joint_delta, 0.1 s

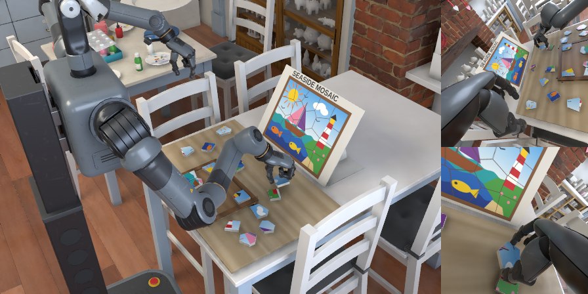R joints 21 22 -43 90 -6 -76 72, 593 -135 792, 2 -1 -100, 93 -38 3, 30, tips 17 14 124, 26 77 125, 6 44 67, -13 41 59. L joints 39 115 -50 124 125 -37 -32, 475 352 1018, -1 0 -100, -71 70 0, 26, tips 17 -17 124, 26 -75 125, 6 -43 75, -13 -40 66. Torso joints 681. Base. Camera -150 -1223 1903, 35 73 -59, 88 -47 -6

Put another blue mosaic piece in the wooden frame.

R470565468592571587365485t501506500i499494499m500500499r500500500 L500500501500500499500501t500500500i500501500m500500500r500500500 T499 B500500500
